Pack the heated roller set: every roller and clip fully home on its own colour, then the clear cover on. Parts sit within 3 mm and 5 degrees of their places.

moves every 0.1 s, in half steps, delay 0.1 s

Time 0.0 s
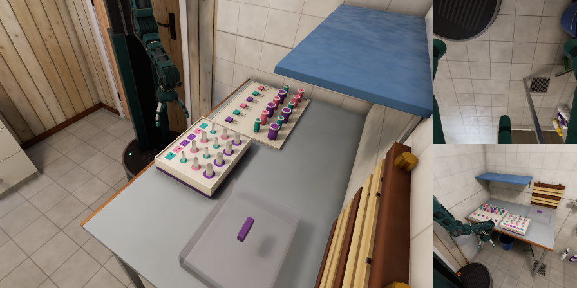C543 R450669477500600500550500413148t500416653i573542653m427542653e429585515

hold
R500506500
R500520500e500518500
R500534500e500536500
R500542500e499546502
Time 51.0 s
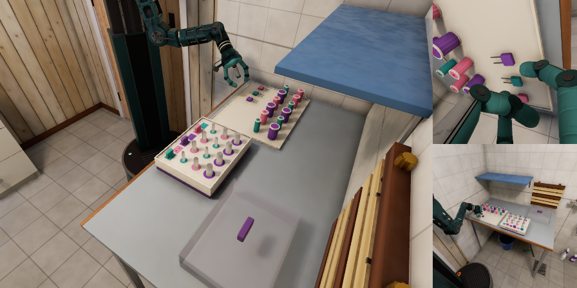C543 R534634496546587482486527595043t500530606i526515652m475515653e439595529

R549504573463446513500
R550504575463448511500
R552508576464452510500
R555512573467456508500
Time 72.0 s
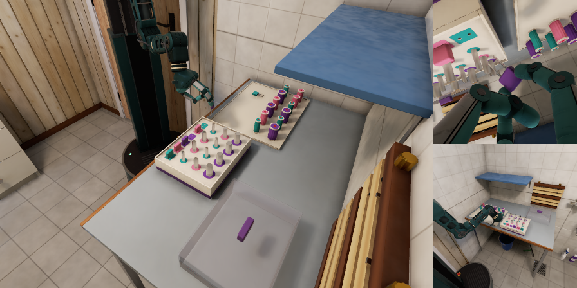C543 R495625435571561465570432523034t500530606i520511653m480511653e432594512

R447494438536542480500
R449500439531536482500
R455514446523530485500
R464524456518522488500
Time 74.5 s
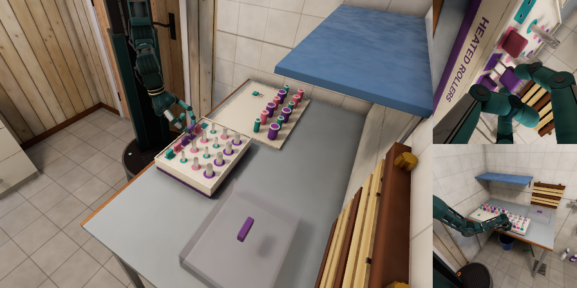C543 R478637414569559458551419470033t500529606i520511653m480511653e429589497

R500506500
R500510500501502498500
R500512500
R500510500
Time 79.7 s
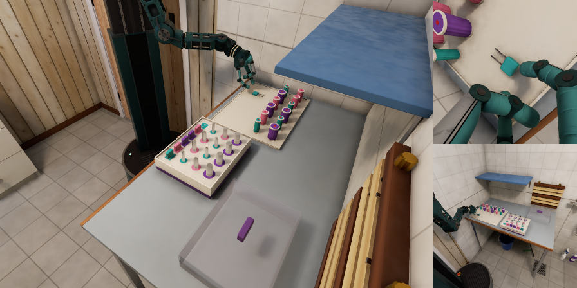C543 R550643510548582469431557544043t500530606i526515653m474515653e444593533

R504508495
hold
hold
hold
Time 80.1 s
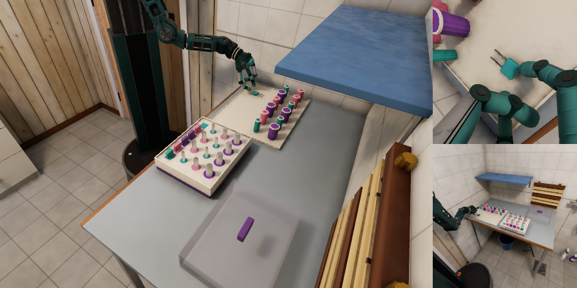C543 R551644510548582469431557544043t500529606i526515653m474515653e447592533

R508510497
R514522492
R516526491
R513524490
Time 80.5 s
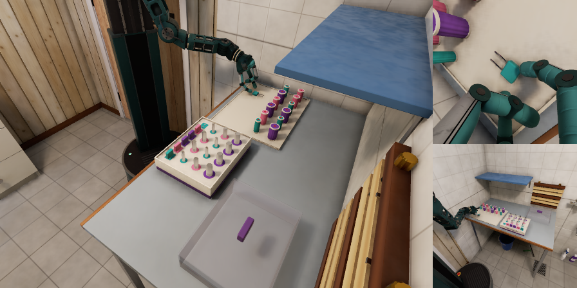C543 R553647509548582469431557544043t500530606i526515653m474515653e449592533

R509516493
R506510496
hold
hold
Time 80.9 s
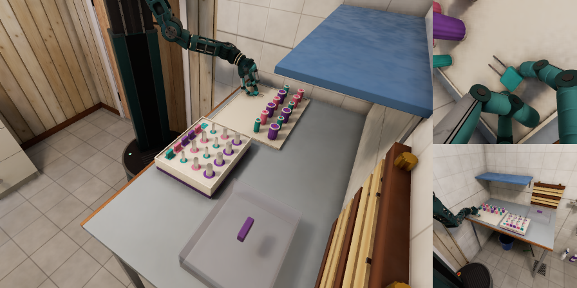C543 R555650508548582469431557544043t500530606i526515653m474515653e453590532

hold
Ri493496501m507496501
Ri490494498m511494498
Ri489494497m512493497
Ri488493495m513492494
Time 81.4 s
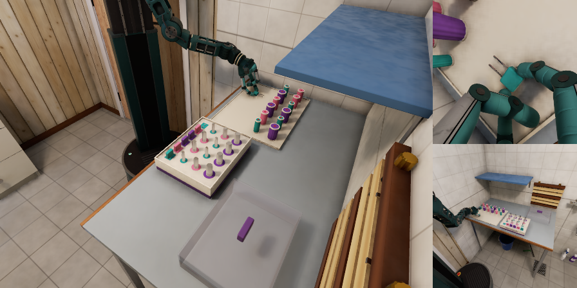C543 R555650508548582469431557544036t500530606i521512653m479512653e453590532

Ri487492495m514492493
Rm514492493
hold
hold
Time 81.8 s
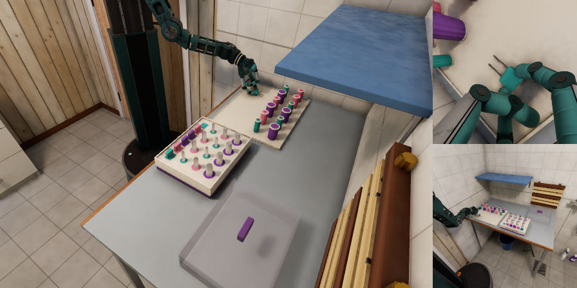C543 R555650508548582469431557544033t500530606i521512653m481511652e453590532

Ri487492494m513493494
hold
hold
hold
R500492500
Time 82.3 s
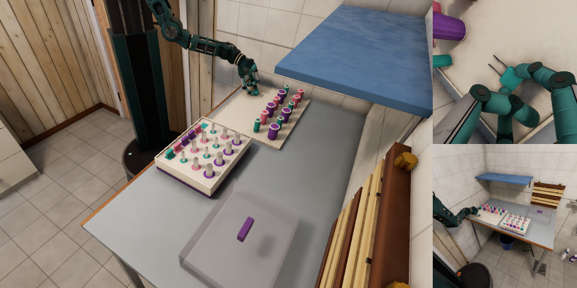C543 R555650508548582469431557544033t500530606i521512653m481511652e453590532

R499482497501502498500
R491466490506506496500
R482452480511514494500
R466450461518524488500
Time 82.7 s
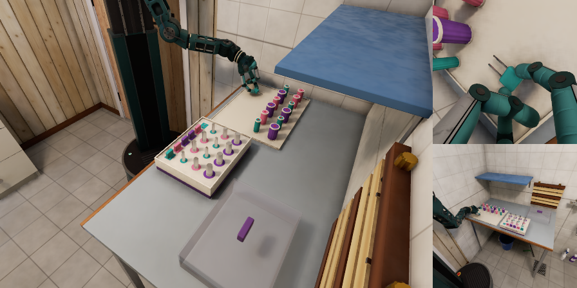C543 R553644506549582470435557550033t500530606i521512653m481511652e449592532

R453458445526532482500
R445470438532540478500
R446478436537544478500
R449486439539548477500
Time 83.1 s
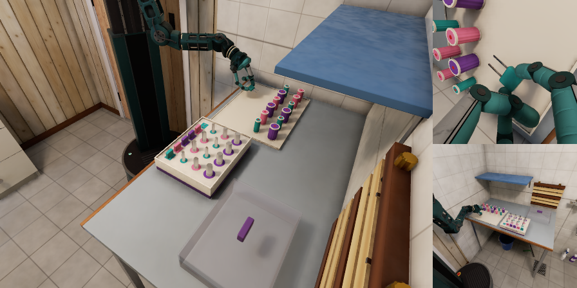C543 R544637495553581474456552573033t500530606i521512653m481511652e441594530

R451488444540550475500
R454490448538550474500
R456490448540550475500
R457490451539548477500
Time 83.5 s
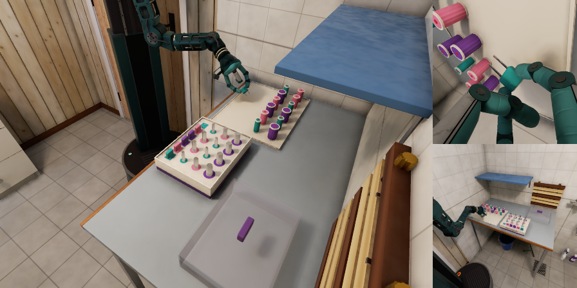C543 R534635484559577477495532595033t500530606i521512653m481511652e435596528

R459490452539548477500
R460492454540550475500
R460492454540550475500
R460490454539548477500
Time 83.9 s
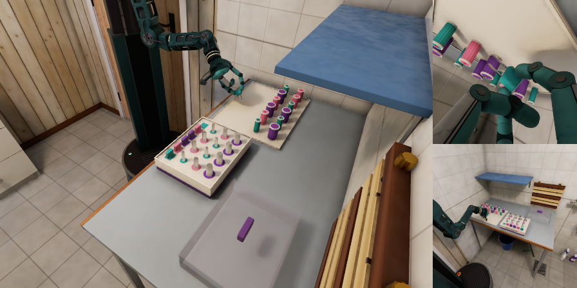C543 R524632472566572477537496593033t500530606i521512653m481511652e432596527

R460490454539548477500
R462492455540548475500
R462492455540550475500
R460490454540550475500
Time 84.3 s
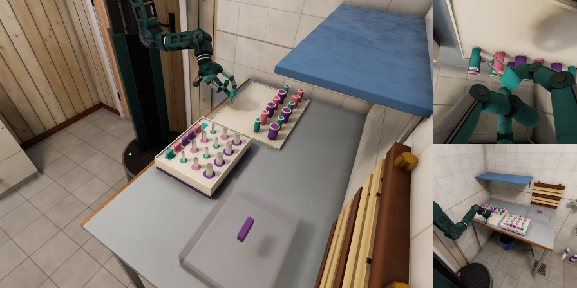C543 R517630464570567474560466573033t500529606i521512653m481511652e431596525

R458490454540548475500
R457490451540548475500
R456488448539548477500
R455488446539548477500
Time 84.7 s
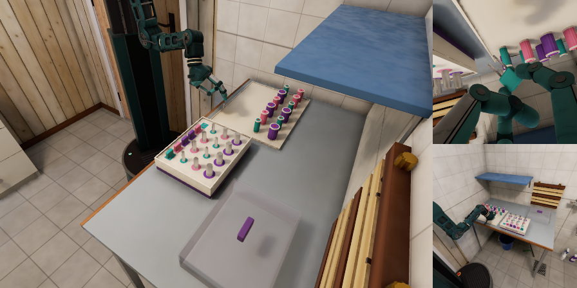C543 R508628454571562467570438534033t500530606i521512653m481511652e431596522

R451488444539548477500
R448492441537544478500
R449494439534540479500
R451504444528532483500
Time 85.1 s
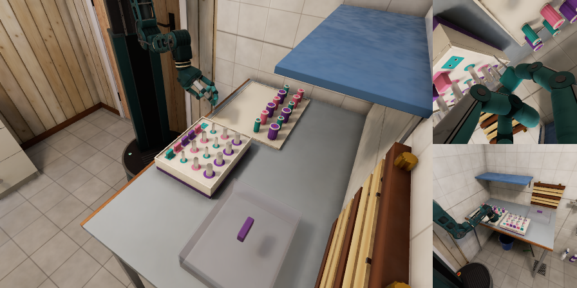C543 R497626441569560460562422492033t500530606i521512653m481511652e431595516

R457514451522526487500
R469526464514520491500
R481534477509512493500
R492530493506506496500
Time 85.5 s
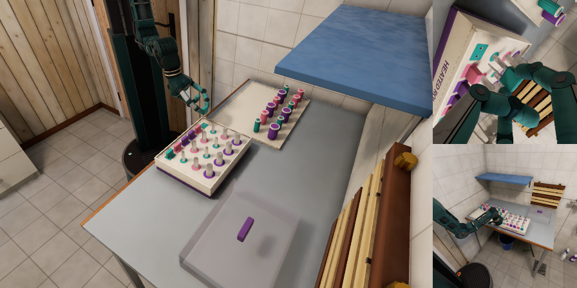C543 R489630432568559457551419470034t500530606i521512653m481511652e430594510

R497520497
R500510500
hold
hold
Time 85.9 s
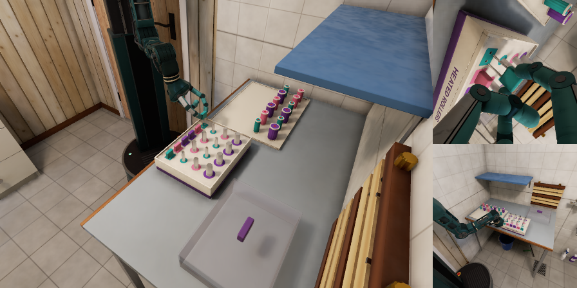C543 R488634431568559457550419468033t500530606i521512653m481511652e430594510

hold
R500502500500496500500
R501504498498494499500
R501504498498494499500
R501504498498494499500
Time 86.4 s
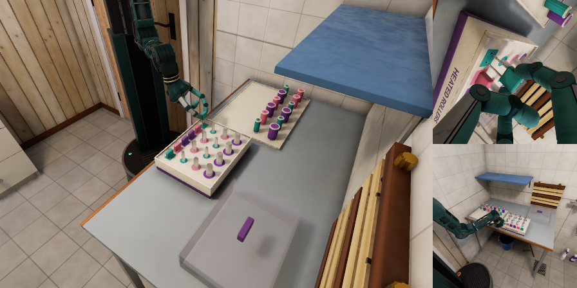C543 R489634431569559458550419470033t500529606i521512653m481511652e430594509

R499504497
R499504497500498500500
R500506500
R500506500
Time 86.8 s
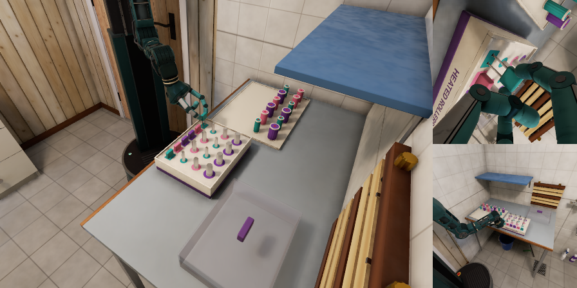C543 R489635431570559460551419471033t500530606i521512653m481511652e430593509

R500508500
R500508500
hold
hold
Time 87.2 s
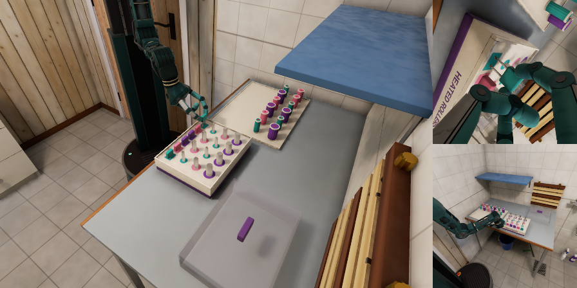C543 R489637431570559460551419471033t500530606i521512653m481511652e429593509

hold
R500506500
R500510500501502498500
R500512500
R500510500
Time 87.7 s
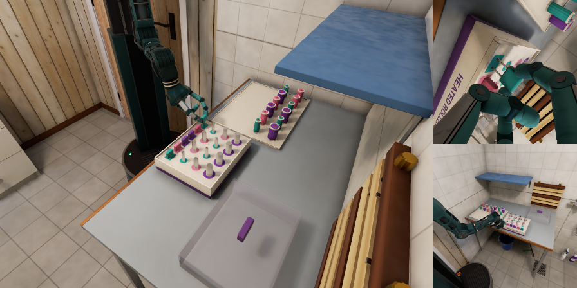C543 R489638431570558459550419471033t500530606i521512653m481511652e429594509

R500506500
hold
hold
R500500500i504502500m494503500
Ri507504500m493504499
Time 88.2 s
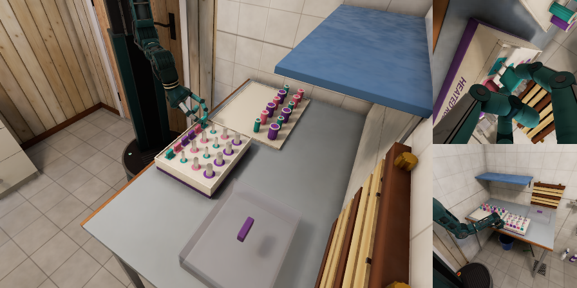C543 R489639431570558459550419471033t500530606i521512653m481511652e429594509

Ri509505500m493504498
R500500500i506503500m493504499
Ri501500500m498501501
Ri497498499
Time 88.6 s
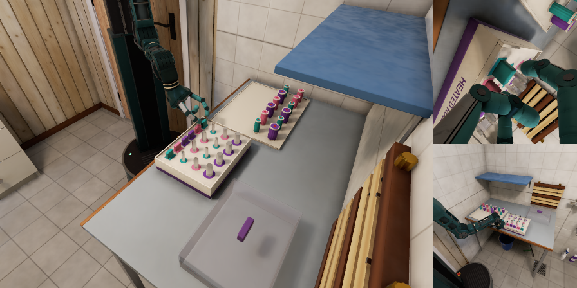C543 R489639431570558459550419471046t500530606i528516653m473516651e429594509

Rm502499501
hold
hold
R500488500
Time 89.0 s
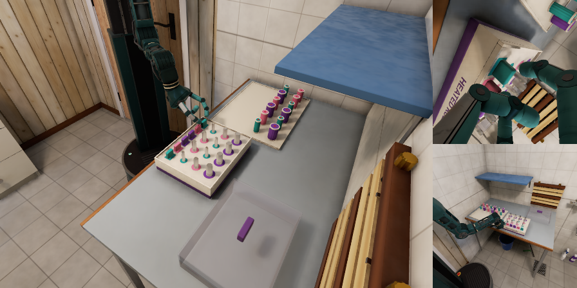C543 R489639431570558459550419471043t500530606i525515652m474515652e429594509

R500476500
R500462500
R500456500
R500464500
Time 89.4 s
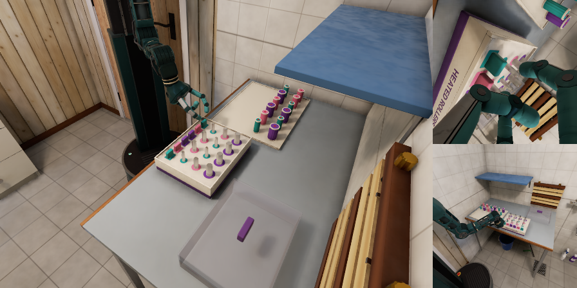C543 R489632431570558459550419471042t500530606i525515652m474515652e430593509

R500478500
R500490500
R501496498
hold
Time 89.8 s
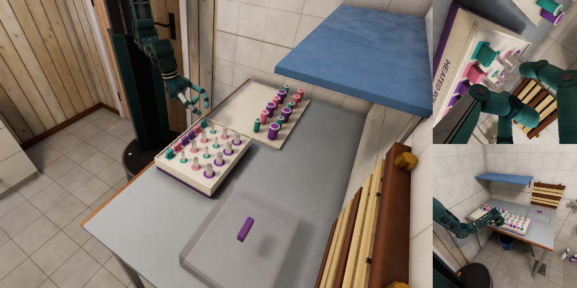C543 R489629431570558459550419471042t500529606i525515652m474515652e430593508

hold
B501500501
B507500507
B519500520
R503502499 B533501535
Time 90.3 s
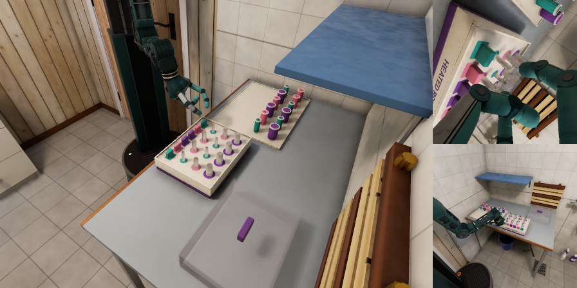C543 R491629431571558460550418471042t500530606i525515652m474515652e432593506

B545502549
R509506493 B555503558
B561503563
R504502500 B564504565
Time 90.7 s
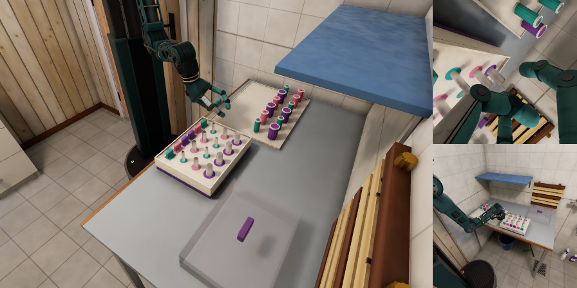C543 R514629428575558469553418478042t500529606i525515652m474515652e445593496

B563504566
B558503561
B550503551
B540502542
